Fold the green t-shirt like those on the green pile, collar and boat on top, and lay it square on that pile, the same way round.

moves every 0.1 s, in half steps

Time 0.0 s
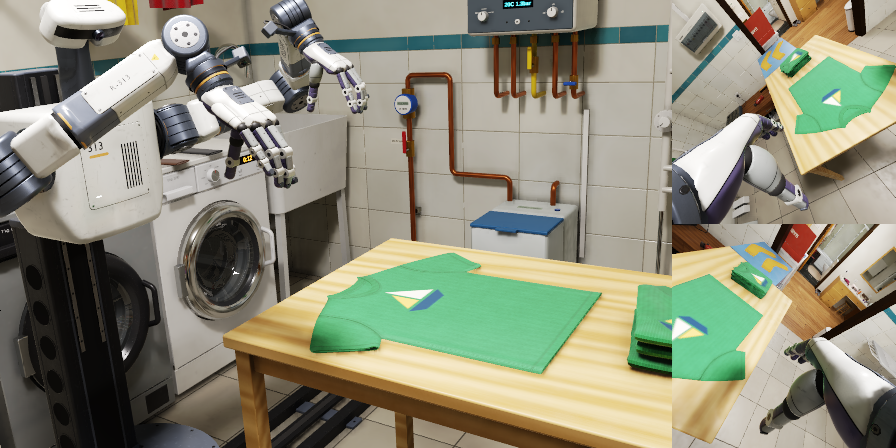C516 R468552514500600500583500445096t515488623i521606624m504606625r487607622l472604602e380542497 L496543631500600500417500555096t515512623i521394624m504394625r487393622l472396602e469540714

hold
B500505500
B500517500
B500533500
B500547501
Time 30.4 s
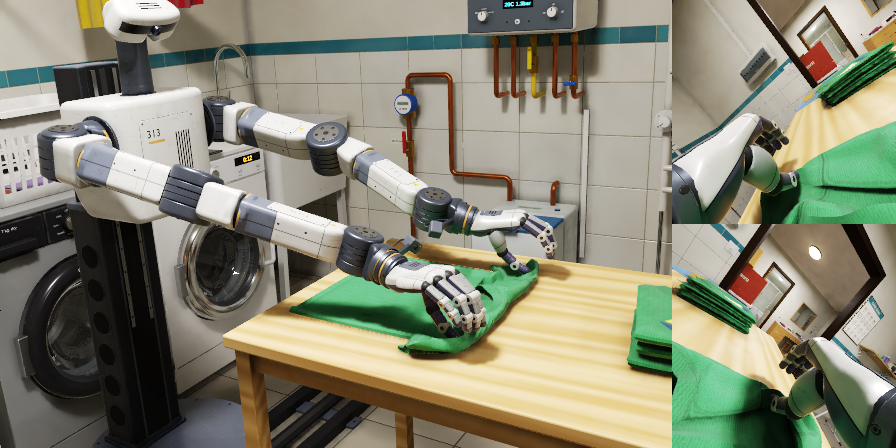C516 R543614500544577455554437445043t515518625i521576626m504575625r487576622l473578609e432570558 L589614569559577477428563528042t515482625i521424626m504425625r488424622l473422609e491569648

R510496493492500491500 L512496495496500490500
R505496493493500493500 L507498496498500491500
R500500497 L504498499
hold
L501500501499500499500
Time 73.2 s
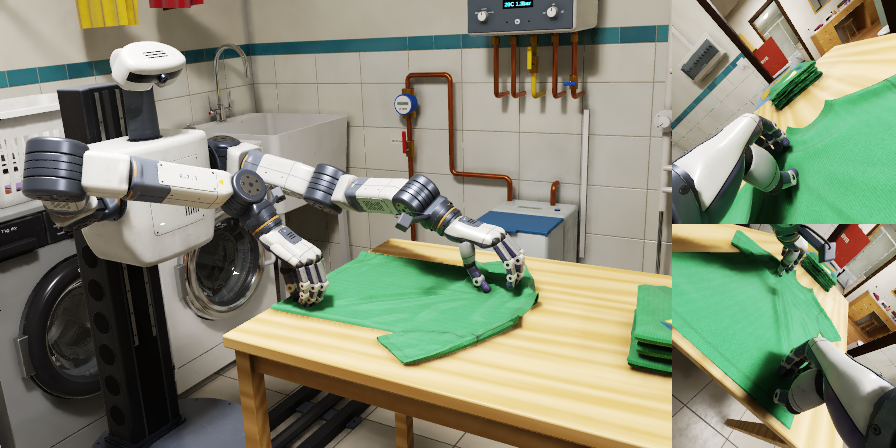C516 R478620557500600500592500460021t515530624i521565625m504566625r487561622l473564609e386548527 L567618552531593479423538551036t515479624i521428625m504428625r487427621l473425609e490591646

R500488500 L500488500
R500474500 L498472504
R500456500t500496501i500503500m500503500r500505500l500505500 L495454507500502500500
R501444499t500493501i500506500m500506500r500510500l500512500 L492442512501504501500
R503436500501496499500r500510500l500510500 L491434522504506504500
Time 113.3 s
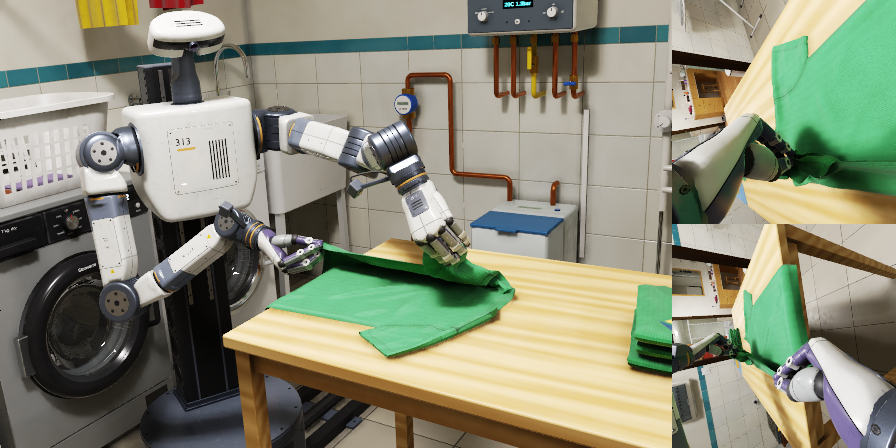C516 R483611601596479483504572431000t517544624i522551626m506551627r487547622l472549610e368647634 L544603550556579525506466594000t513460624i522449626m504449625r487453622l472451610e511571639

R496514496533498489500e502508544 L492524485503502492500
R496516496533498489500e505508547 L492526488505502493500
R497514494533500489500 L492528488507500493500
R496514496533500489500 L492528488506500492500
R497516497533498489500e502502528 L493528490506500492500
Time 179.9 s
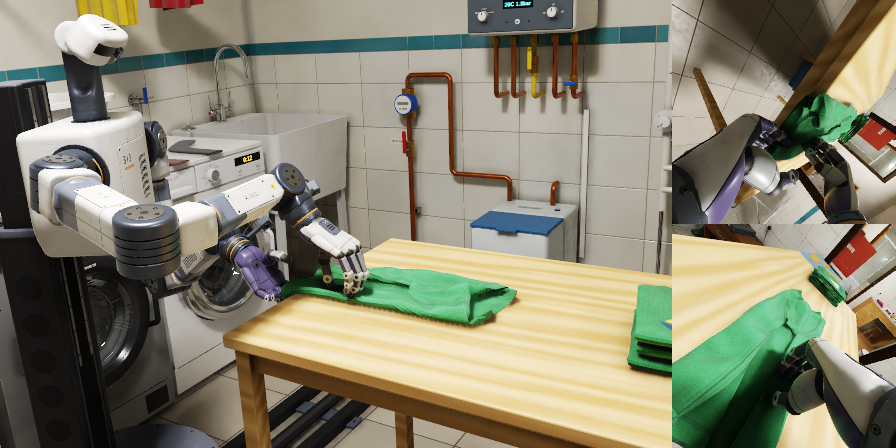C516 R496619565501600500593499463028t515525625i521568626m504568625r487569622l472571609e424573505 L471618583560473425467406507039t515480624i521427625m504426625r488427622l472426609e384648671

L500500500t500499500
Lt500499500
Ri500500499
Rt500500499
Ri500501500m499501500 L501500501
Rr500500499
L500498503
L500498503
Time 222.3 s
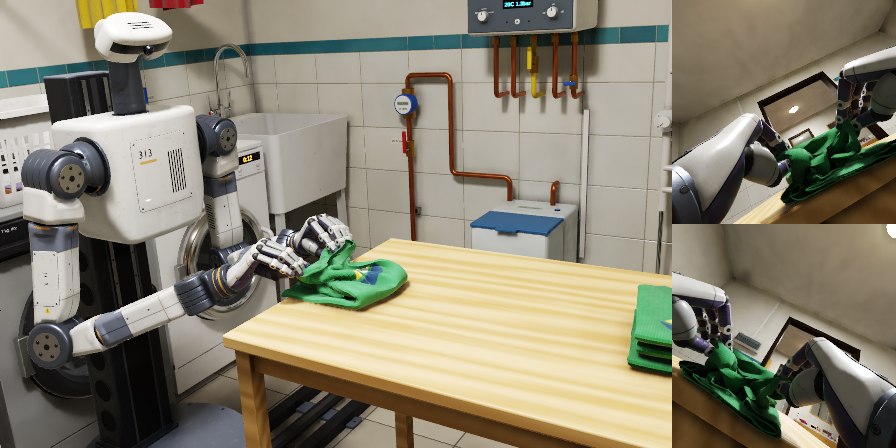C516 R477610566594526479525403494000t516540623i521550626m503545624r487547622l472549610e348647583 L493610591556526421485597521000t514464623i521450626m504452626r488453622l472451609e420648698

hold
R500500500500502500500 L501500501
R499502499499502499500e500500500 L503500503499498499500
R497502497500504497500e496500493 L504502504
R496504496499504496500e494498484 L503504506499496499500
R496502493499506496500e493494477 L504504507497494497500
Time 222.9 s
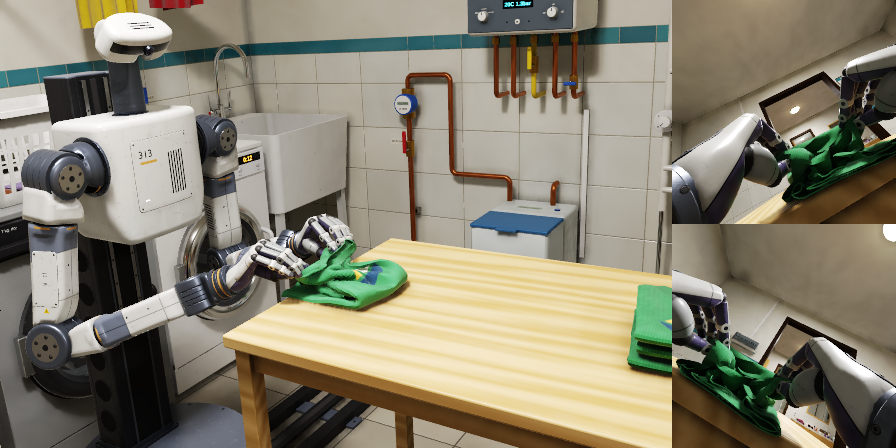C516 R476610566594524477524403494000t516540623i521550626m503545624r487547622l472549610e347647582 L494610591557525422485597520000t514464623i521450626m504451626r488453622l472451609e418648697

R496502493499506496500e494494473 L504504507496494496500
R495502494499506496500e494494476 L504504507497494497500
R496504496499506496500 L504502507499494499500
R497502497 L503500506499496499500
L501502504
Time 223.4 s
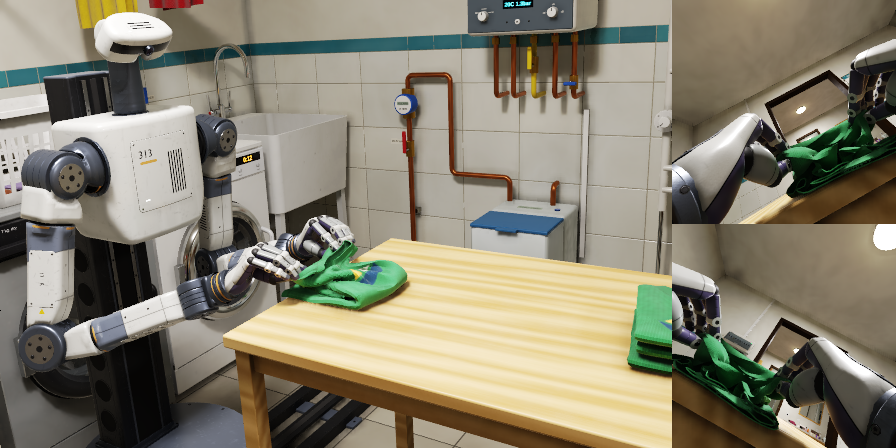C516 R475611564594521472520402494000t516540623i521550626m503545624r487547622l472549610e346646577 L495610593562521424487598517000t514464623i521450626m504451626r488453622l472451609e412648693

R499500499
hold
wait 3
R500502500
hold
hold
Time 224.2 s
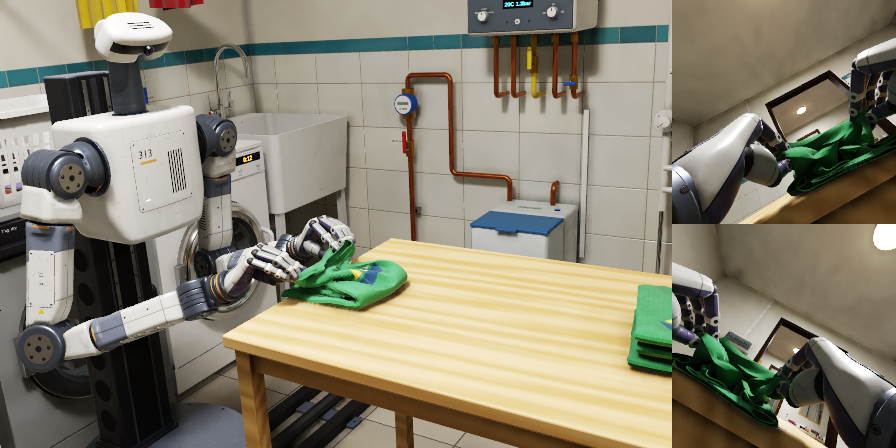C516 R475611564594521472520402494000t516540623i521550626m503545624r487547622l472549610e346646577 L495611593562521424487598517000t514464623i521450626m504451626r488453622l472451609e411648693

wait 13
R500498500t503528486i497481491m502495496r500503500l499502500 L500498500t505470486i497519491m501509495r500498500l500498500
R497496500t501510495i499499499m501506500r500511501l498511501 L499496501t503487495i499499499m500495498r500492500l498490501
R497494500t499488500i499517501m500520501r499520501l499522501 L499494501t501508500i499485501m499484500r499482501l499480501
Rt499479501i499517499m500522501r500521501l501523500 L499496501t500516501i500478500m498481500r500480500l500479500
R499496501t499477502i499520499m501516500r501512499l502514499 L499496501499500499500t500521502i500479499m499486499
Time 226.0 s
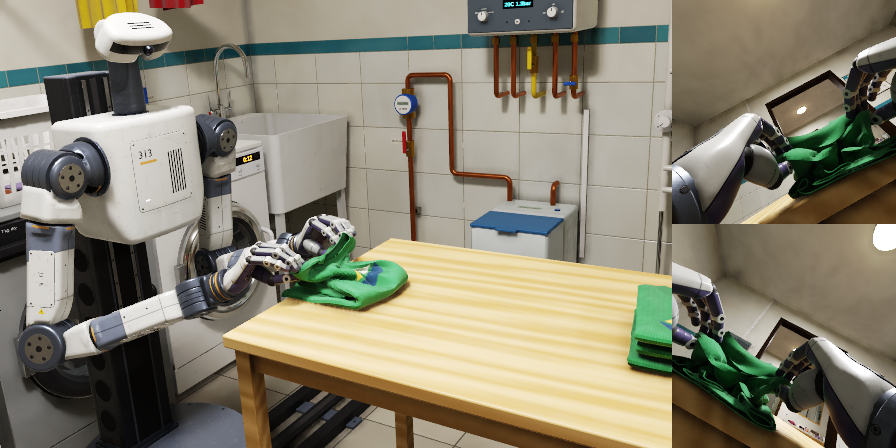C516 R475610564594521472520402494017t515531623i521563626m503563625r487565623l471569611e346646578 L495610594562521424487598517017t515469623i521437626m504437626r487436622l471432610e412648693

R499496501t500488501i500511499m501511500r501508499l502507499 L499496501t500511501i500489499m500489499r501491499l501492499
R499494501t500497501i500505500 L499494501m500494500r500494500l501496499
R499494501t500501500m500503500 L499494501i500501500
R499494501 L499494501t500499500i500501500l501499500
R497494500499502499500 L499496501
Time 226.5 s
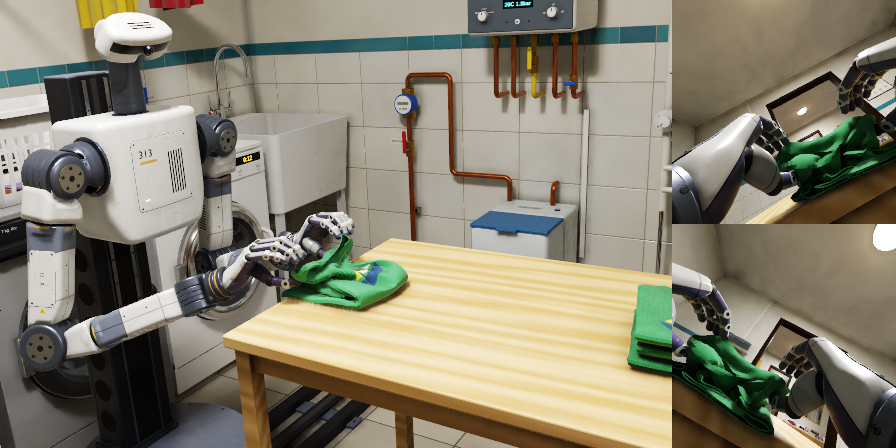C516 R475609565594521472520402494038t515520624i521574625m504573625r488573622l473576610e346646579 L494609594562521424487598516038t515480624i521427625m504427625r487426622l472424609e412648693

R497494500 L499496501
R499496501 L499496501
R499496501 L499496501
R499496501 L499496501
hold
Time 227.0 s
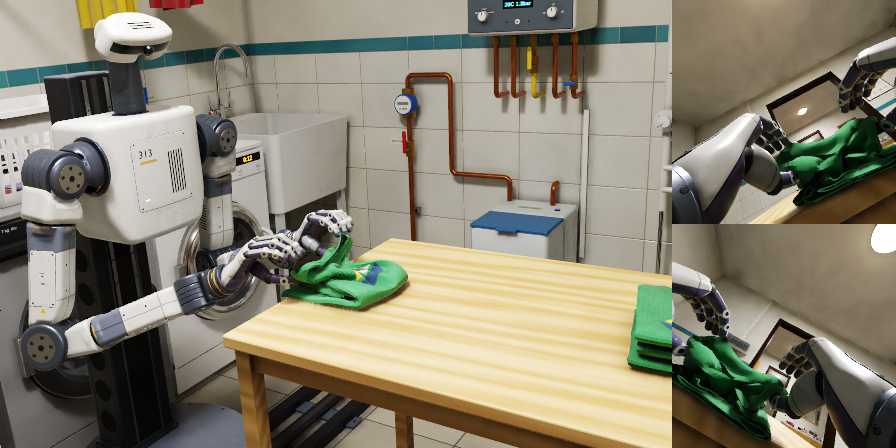C516 R474608565594520471519402494038t515520624i521573625m504573625r488573622l473576610e346647581 L494608594562520424487598516038t515480624i521427625m504427625r487426622l473424609e412648694

hold
hold
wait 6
R497500500 L497500503
R496498501501498501500 L494500505
R490498504 L491500508501498501500
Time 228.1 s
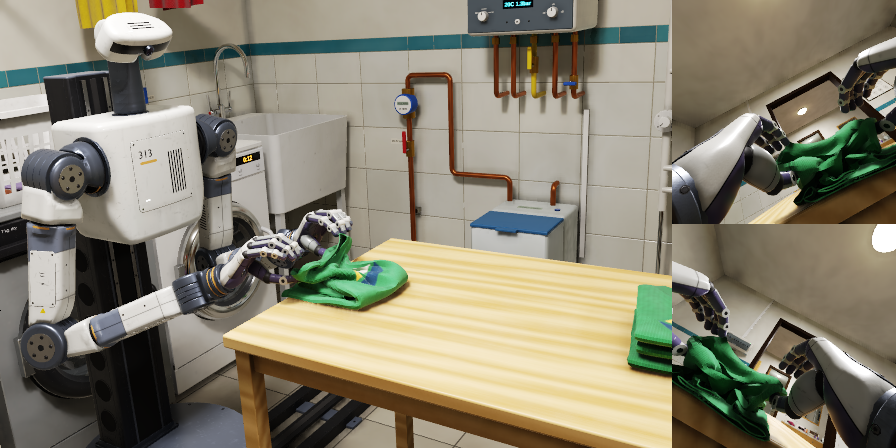C516 R473607565594521472520402494038t515520624i521573625m504573625r488573622l473576610e345647581 L493608595562521424487598516038t515480624i521427625m504427625r487426622l473424609e412648695

R486498505501500501500 L491500511
R483500505500500503500 L488500514503500503500
R481500506501500504500e484500520 L487500515503500503500
R481498506e481498509 L487498515503500503500
R480498508503498503500e480496502 L485498513503500503500
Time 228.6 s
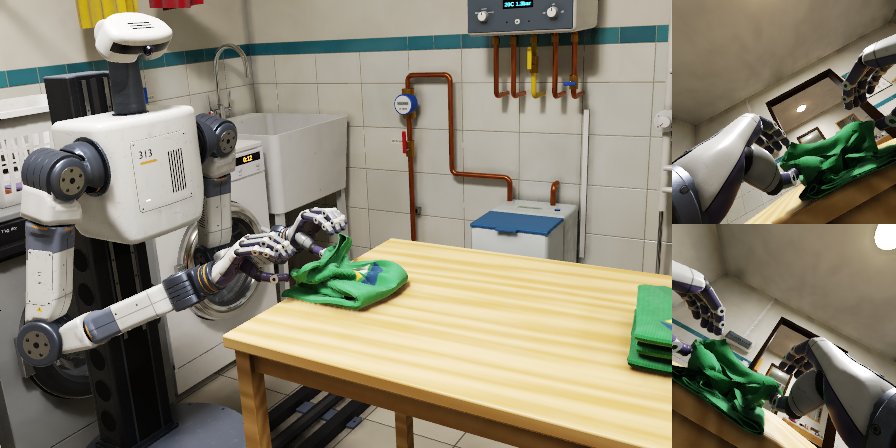C516 R469607566593523472522403493038t515520624i521573625m504573625r488573622l473576610e342647585 L490607598562524425485597518038t515480624i521427625m504427625r487426622l473424609e410648699

R481498506503498503500e480496499 L485498513
R481498506501500504500e480496499 L485500516503500503500
R480500508e479496495 L486498518
R480498508500500503500e478494491 L487498515503500503500
R483498505e481494488 L490498512
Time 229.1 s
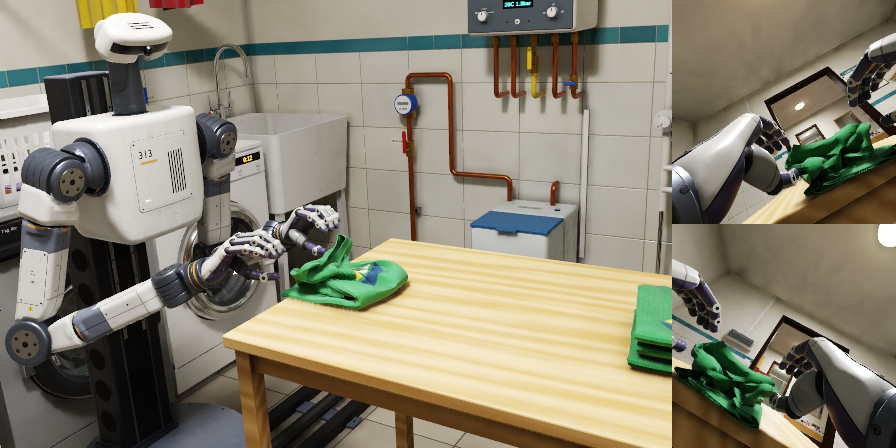C516 R464607568593526473525403492038t515520624i521573625m504573625r488573622l473576610e336646585 L487607602562526426483596520038t515480624i521427625m504427625r487426622l473424609e408647705

R487498504501500501500e485494489 L490498509501500501500
R491500502501500501500e489496491 L494500508
R494498503e493496495 L495498507
Re496498498
hold
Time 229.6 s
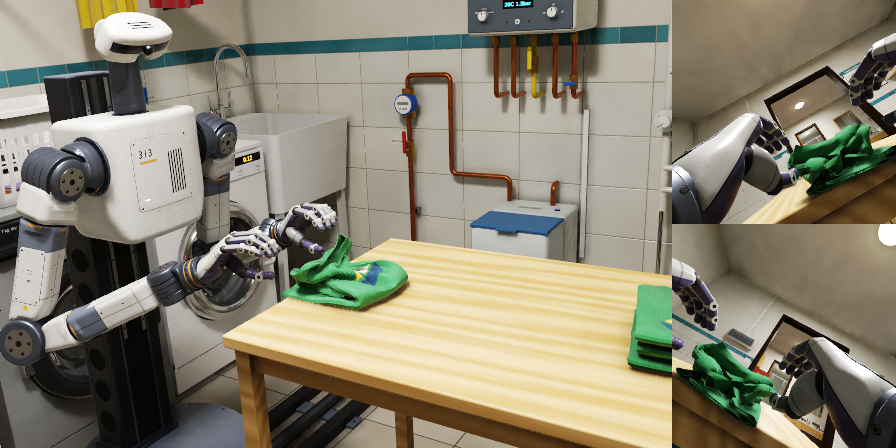C516 R462607569592527473526404492038t515520624i521573625m504573625r488573622l473576610e334644583 L485607604561527426482596521038t515480624i521427625m504427625r487426622l473424609e407646707

hold
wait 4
R499488496 L503490500501500501500
R498476491500500503500 L507478502
R499462487 L513460505503500500500e571500524
R502452482501500504500 L518448505504500502500e596496531
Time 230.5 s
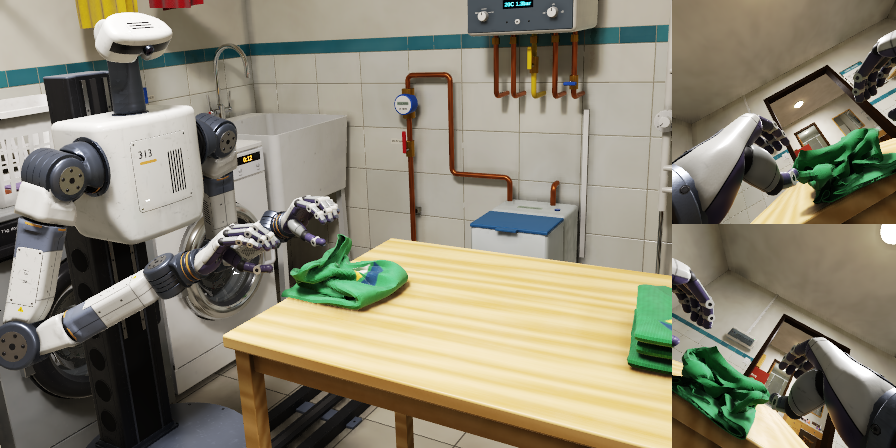C516 R462601567592528473527404492038t515520624i521573625m504573625r488573622l473576610e334643574 L487602604561529426482596522038t515480624i521427625m504427625r487426622l473424609e414646709

R505440476501500507500 L527438505506500503500e627488530
R511438471502500511500 L533438500508502506500e642476522
R518446467505500520500 L537444493514502512500e659462514
R528458466507498526500 L542456486520502516500e660448503
R535468468509496530500 L546468482525502521500e649438491
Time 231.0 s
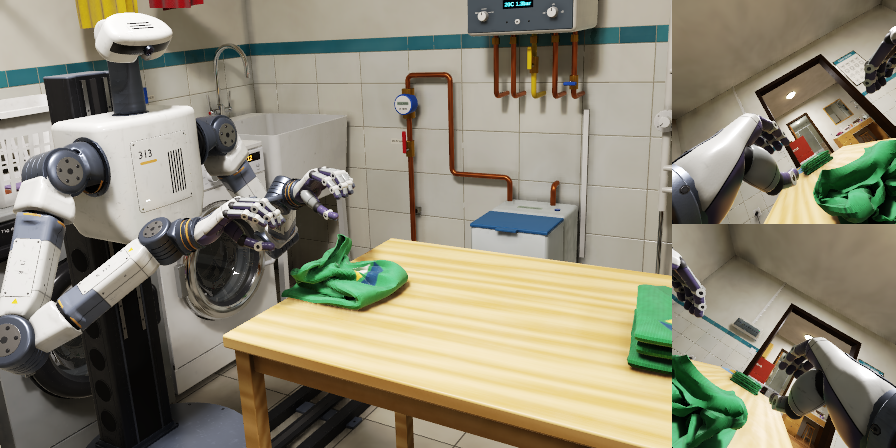C516 R466589559587543475541410489038t515520624i521573625m504573625r488573622l473576610e346630544 L496589603557543430473590533038t515479624i521427625m504427625r487426622l473424609e450639714

R540472466510496532500 L546472479526504520500e631434480
R538478468508498533500 L545476478526504520500e612434474
R534482472507498531500 L541482479526502520500e593438472
R531486477509498530500 L532488482525502521500
R525494483509496530500 L525494483526502520500
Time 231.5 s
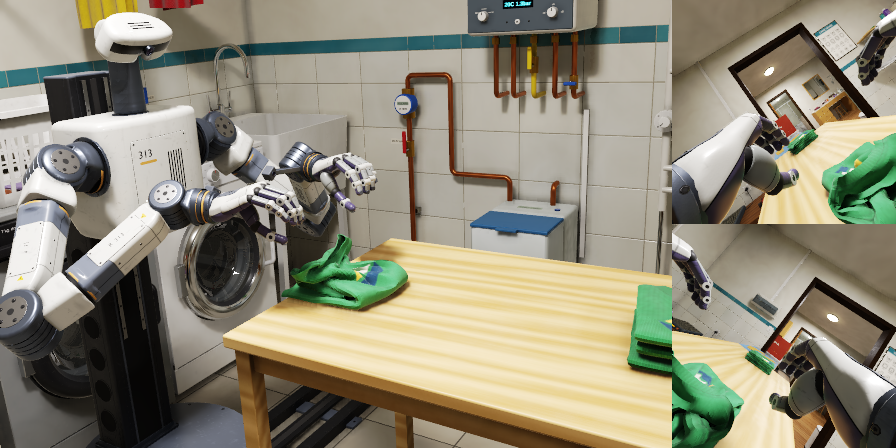C516 R475585552572566481564425483038t515520624i521573625m504573625r488573622l473576610e361613527 L505585598546566440460575552038t515479624i521427625m504427625r487426622l473424609e477623707

R523496487509496530500 L522494485526502520500
R522496488507498531500 L522496485525502518500
R522496488507498531500 L519496485525502518500
R522496488507498531500 L519498485525504518500
R519498488507498531500 L518496487526504520500
